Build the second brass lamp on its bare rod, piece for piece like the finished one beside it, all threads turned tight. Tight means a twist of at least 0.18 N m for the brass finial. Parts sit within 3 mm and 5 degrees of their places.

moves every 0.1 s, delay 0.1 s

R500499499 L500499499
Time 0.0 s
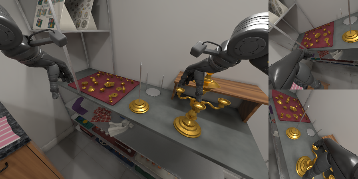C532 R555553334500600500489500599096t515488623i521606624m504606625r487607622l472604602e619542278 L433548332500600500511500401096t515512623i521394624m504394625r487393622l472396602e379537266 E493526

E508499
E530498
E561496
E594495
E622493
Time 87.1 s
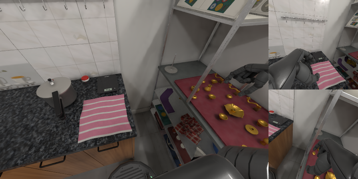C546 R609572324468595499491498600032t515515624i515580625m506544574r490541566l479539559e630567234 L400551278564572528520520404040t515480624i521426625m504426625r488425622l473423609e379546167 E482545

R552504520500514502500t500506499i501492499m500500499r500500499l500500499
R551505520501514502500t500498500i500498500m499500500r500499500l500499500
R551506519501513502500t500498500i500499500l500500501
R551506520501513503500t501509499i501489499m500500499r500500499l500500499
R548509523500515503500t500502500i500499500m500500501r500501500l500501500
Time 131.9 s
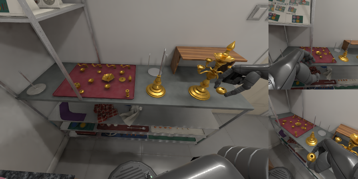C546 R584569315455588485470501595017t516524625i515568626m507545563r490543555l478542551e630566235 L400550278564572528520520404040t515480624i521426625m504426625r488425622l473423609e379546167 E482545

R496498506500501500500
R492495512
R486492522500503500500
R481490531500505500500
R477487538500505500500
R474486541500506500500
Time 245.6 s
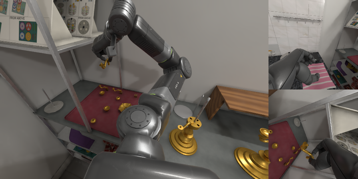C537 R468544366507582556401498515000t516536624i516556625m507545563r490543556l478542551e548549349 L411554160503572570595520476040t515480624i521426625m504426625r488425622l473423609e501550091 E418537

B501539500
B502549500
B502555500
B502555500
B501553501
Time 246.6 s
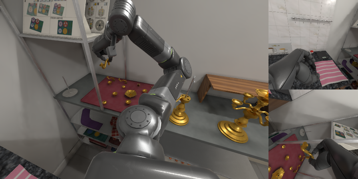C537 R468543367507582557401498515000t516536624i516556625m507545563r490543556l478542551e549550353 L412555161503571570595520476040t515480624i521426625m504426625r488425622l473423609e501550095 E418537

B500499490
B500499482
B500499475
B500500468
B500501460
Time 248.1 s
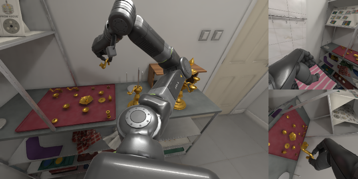C537 R468544366507582557401498515000t516536624i516556625m507545563r490543556l478542551e552549350 L411554160503572570595520476040t515480624i521426625m504426625r488425622l473423609e496550093 E418537

B500500418
B500500417
B500500418
B500500418
B500500420
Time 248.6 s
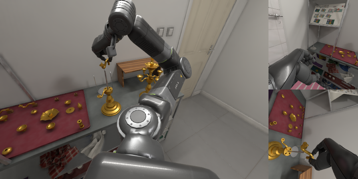C537 R468544366507582557401498515000t515536624i516556625m507545563r490543556l478542551e552549350 L411554160503572570595520476040t515480624i521426625m504426625r488425622l473423609e497550093 E418537

B500500424
B500500428
B500500431
B500500436
B500500441
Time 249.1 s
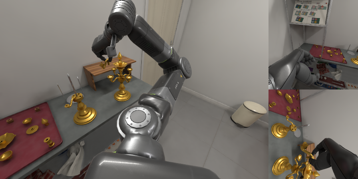C537 R468544366507582557401498515000t515536624i516556625m507545563r490543556l478542551e551549350 L411554160503572570595520475040t515480624i521426625m504426625r488425622l473423609e498550093 E418537

B500500447
B500500453
B500500461
B500500467
B500500473
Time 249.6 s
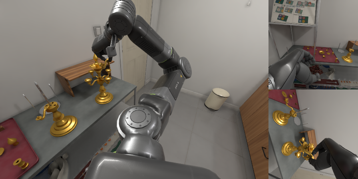C537 R468544366507582557401498515000t515536624i516556625m507545563r490543556l478542551e549549351 L411554160503572570595520475040t515480624i521426625m504426625r488425622l473423609e499550093 E418537

B500500481
B500500490
hold
hold
hold
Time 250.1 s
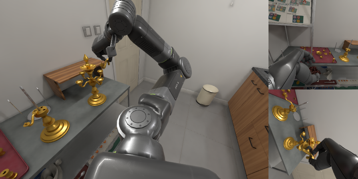C537 R468544366507582557401498515000t515536624i516556625m507545563r490543556l478542551e548549351 L411554160503572570595520476040t515480624i521426625m504426625r488425622l473423609e501550093 E418537

E509501
E530503
E560506
E593510
E621512
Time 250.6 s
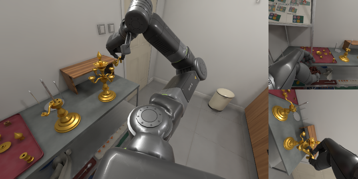C539 R498543370519582554407498536000t515536624i516556625m507545563r490543556l478542551e573549338 L399554180518572568588520456040t515480624i521426625m504426625r488425622l473423609e473549096 E430538

E642514
E653515
E655516
E648515
E631514
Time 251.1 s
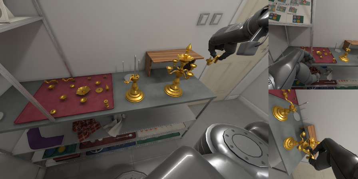C544 R600541328552582524460498592000t515536624i516556625m507545563r490543556l478542551e630547253 L395552267561572534530520407040t515480624i521426625m504426625r488425622l473423609e386547155 E476543

E606511
E574508
hold
hold
hold
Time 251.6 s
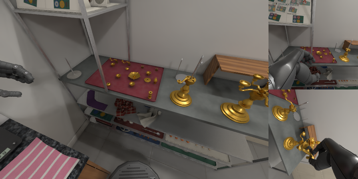C546 R630540282557582502499498600000t515536624i516556625m507545563r490543556l478542551e629546201 L418551304569572508491520402040t515480624i521426625m504426625r488425622l473423609e366546205 E499545

hold
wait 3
R498501503500498500500
R497504506500496500500
R494509512500491500500
R491513517500487500500
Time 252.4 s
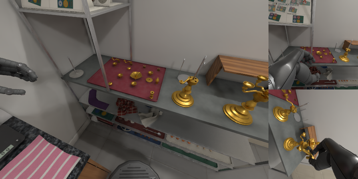C546 R630542282557582505495498600000t515536624i516556625m507545563r490543556l478542551e628547200 L418551305569572508491520402040t515480624i521426625m504426625r488425622l473423609e366546206 E499545

R488517521500484500500
R487519523500482500500
R486520524500481500500
R486520524500480501500
R487519524500480501500
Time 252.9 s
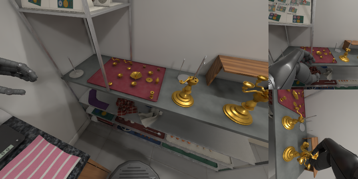C546 R623552294553582522465498594000t515536624i516556625m507545563r490543556l478542551e629551200 L418551305569572508491520402040t515480624i521426625m504426625r488425622l473423609e366546206 E499545

R487520525500480500500
R487520525500481500500
R487520525501481500500
R488520524501481500500
R487520524500481500500
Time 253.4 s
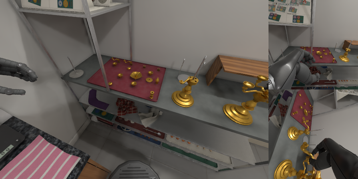C546 R616562307542582539434498575000t515536624i516556625m507545563r490543556l478542551e631552205 L418551305569572508491520402040t515480624i521426625m504426625r488425622l473423609e366546205 E499545

R487520524500481501500
R487519525500480501500
R487516525500481500500
R484512526500481500500
R482508527500481500500
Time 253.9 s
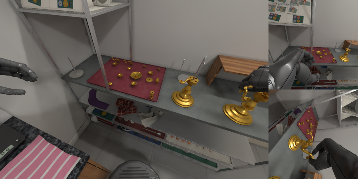C546 R608572321526582551412498548000t515536624i516556625m507545563r490543556l478542551e634552217 L418551305569572508491520402040t515480624i521426625m504426625r488425622l473423609e366546205 E499545

R481506527500481500500
R481505527500481500500
R481506528500481500500
R483507529500481500500
R484507530500480500500
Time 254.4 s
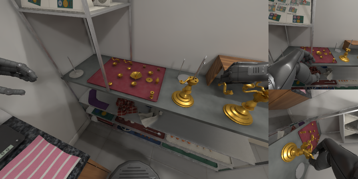C546 R598576335506582557401498514000t515536624i516556625m507545563r490543556l478542551e636552238 L418551304569572508491520402040t515480624i521426625m504426625r488425622l473423609e366546205 E499545

R485508531500481500500
R486510530500482499500
R488511529500482499500
R491512526500484500500e489501538
R494514518500489500500e492500524
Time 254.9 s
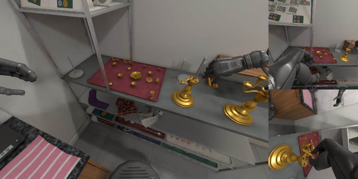C547 R590581350487582555402498480000t515536624i516556625m507545563r490543556l478542551e632554260 L418551304569572508491520402040t515480624i521426625m504426625r488425622l473423609e366546205 E499545

R496514510500494500500
R498509504
hold
hold
hold
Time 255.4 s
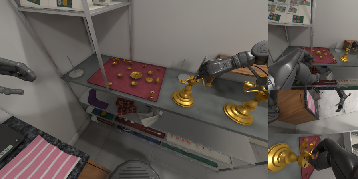C547 R588586354482582554404498472000t515536624i516556625m507545563r490543556l478542551e631554263 L418550304569572508491520402040t515480624i521426625m504426625r488425622l473423609e366546205 E499545

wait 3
R501500500
hold
hold
R500499500
hold
R500499500500499500500
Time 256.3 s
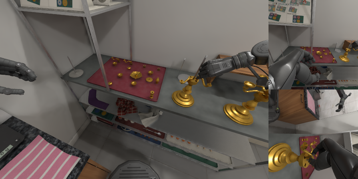C547 R589586354482582554404498472000t515536624i516556625m507545563r490543556l478542551e631554263 L418550304569572508491520402040t515480624i521426625m504426625r488425622l473423609e366546205 E499545

hold
R500500501500499501500
R501500501499498503500
R502500502498497505500
R504501502498495507500
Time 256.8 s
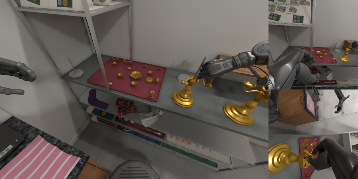C547 R589586354477582553405494469000t515536624i516556625m507545563r490543556l478542551e630554264 L418550304569572508491520402040t515480624i521426625m504426625r488425622l473423609e366546205 E499545

R504502502498495508500
R504502502498495508500
R503502502498496506500
R501503501
R500502500499499501500
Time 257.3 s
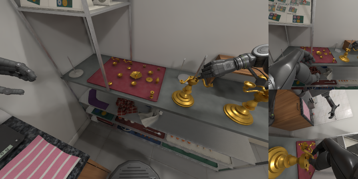C547 R590587354464580548409482462000t515536624i516556625m507545563r490543556l478542551e629556268 L418550304569572508491520402040t515480624i521426625m504426625r488425622l473423609e366546205 E499545

R501501500
R501501500500500499500
R500501500500500497500
R498501500500500494500
R496501501500501491500
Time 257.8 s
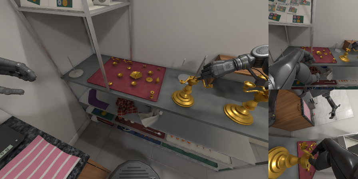C547 R590588354467581548409485462000t515536624i516556625m507545563r490543556l478542551e628556268 L418550304569572508491520402040t515480624i521426625m504426625r488425622l473423609e366546205 E499545

R496501501500501491500
R498500500500500494500
R499500500500500497500
hold
R499499500500500499500
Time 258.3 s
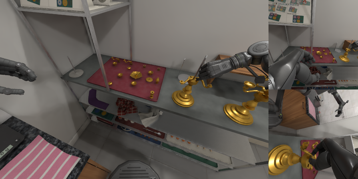C547 R590589354475584548407494462000t515536624i516556625m507545563r490543556l478542551e629555268 L418550304569572508491520402040t515480624i521426625m504426625r488425622l473423609e366546205 E499545

hold
hold
hold
R500502501500500499500
R499505501500500498500
R499507500500500497500
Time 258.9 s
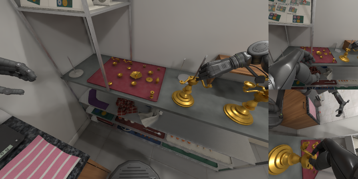C547 R589589354477584548407496462000t515536624i516556625m507545563r490543556l478542551e629555268 L418550304569572508491520402040t515480624i521426625m504426625r488425622l473423609e366546205 E499545

R499506500
R499503500500500499500
hold
hold
hold
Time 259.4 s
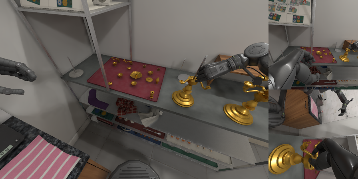C547 R589592354479585548407498462000t515536624i516556625m507545563r490543556l478542551e629555268 L418550304569572508491520402040t515480624i521426625m504426625r488425622l473423609e366546205 E499545

R500499500500501500500
R499499500500503500500
R498500500500505500500
R498500500500508500500
R496499500500513500500
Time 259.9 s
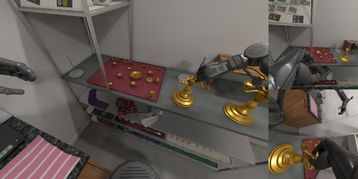C547 R589592354482585550405499467000t515536624i516556625m507545563r490543556l478542551e630555266 L418550304569572508491520402040t515480624i521426625m504426625r488425622l473423609e366546205 E499545

R495499499500517500500
R494499499500518500500
R494499499500518500500e505496486
R494499500500515500500e504496488
R495499500500513500500e503496491
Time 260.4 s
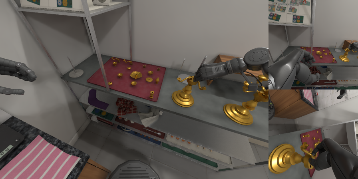C547 R587592354498585553400499498000t515536624i516556625m507545563r490543556l478542551e632555259 L418551304569572508491520402040t515480624i521426625m504426625r488425622l473423609e366546205 E499545

R495500501500514500500
R495499501500516500500
R495500501500516500500
R495499502500515500500
R495499502500514500500
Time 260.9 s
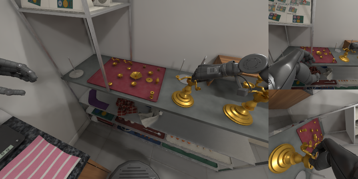C547 R585593354512585551403499525000t515536624i516556625m507545563r490543556l478542551e633554256 L418551304569572508491520402040t515480624i521426625m504426625r488425622l473423609e366546205 E499545

R495499502500514500500
R495500502500516500500
R495500503500517501500
R495499503500515501500
R496499503500513500500
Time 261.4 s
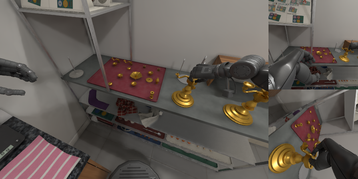C546 R583592355526585546414499551000t515536624i516556625m507545563r490543556l478542551e633553257 L418551304569572508491520402040t515480624i521426625m504426625r488425622l473423609e366546205 E499545

R496500503500515500500
R496499504500517500500
R496499504500515500500
R496499504500513500500t506528487e495497513
R497500504500514500500e495496513
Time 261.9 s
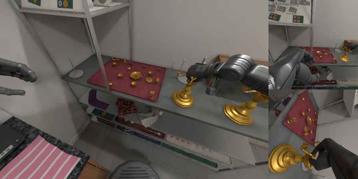C547 R582592356537585538430499572000t515536624i516556625m507545563r490543556l478542551e631553263 L418551304569572508491520402040t515480624i521426625m504426625r488425622l473423609e366546205 E499545

R497500505500516500500
R496500505500518500500
R497499506500518500500
R498499505500515500500
R498499504500511500500
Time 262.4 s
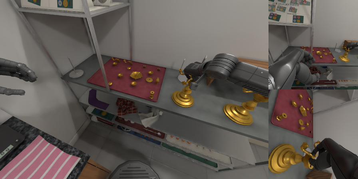C547 R580592358546585525455498589000t516536624i516556625m507545563r490543556l478542551e627552272 L418551304569572508491520402040t515480624i521426625m504426625r488425622l473423609e366546205 E499545

R499500502500506500500
R500500501500503500500t504522491i504479490
Rt501508498i501493498
Rt500499500i500501500
Rt500499500
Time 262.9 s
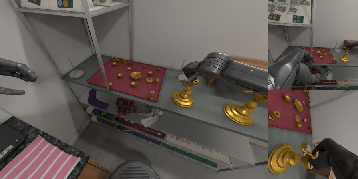C547 R580592358548585521462498593001t515535624i516557625m507545563r490543556l478542551e626552274 L418551304569572508491520402040t515480624i521426625m504426625r488425622l473423609e366546205 E499545

Rt500498500i499501500
Rt500498500i499502500
Rt500496500i499505500m500500502r500499501l500499501
Rt500496500i499505500r500499502l501497503
Rm500499507r500498506l501497504
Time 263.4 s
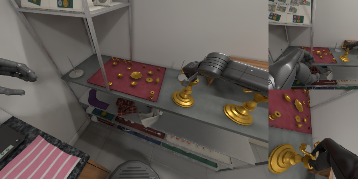C547 R580592358548585521462498593007t515531624i515562625m507545564r490543556l478541551e626552274 L418551304569571508491520402040t515480624i521426625m504426625r488425622l473423609e366546205 E499545

Ri500502500m500499504r500499504l501499505
Rm500498505r500499507l501500504
Rm500499504
Rr500499503l500500502
Rr500500502l500500502
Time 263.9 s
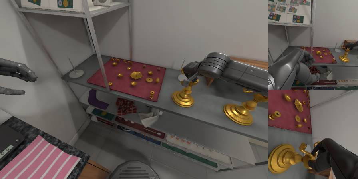C547 R580592358548585521462498593010t515529624i515565625m507542571r490541565l479539557e626552274 L418551304569571508491520402040t515480624i521426625m504426625r488425622l473423609e366546205 E499545

Rm500501502
R500499501r500500501
R499495500
R497489499
R493481498m499500501
R489474496
